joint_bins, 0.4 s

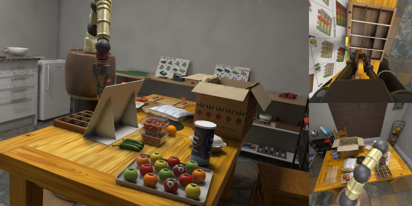R joints 41 45 16 87 0 32 31, 508 -411 956, -1 1 -100, -95 -31 1, 11. Torso joints 406. Base. Camera 1622 -1582 1302, -52 83 -22, 83 55 11

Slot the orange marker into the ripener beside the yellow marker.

130 170 109 70 126 162 155 0 128 128 128 128
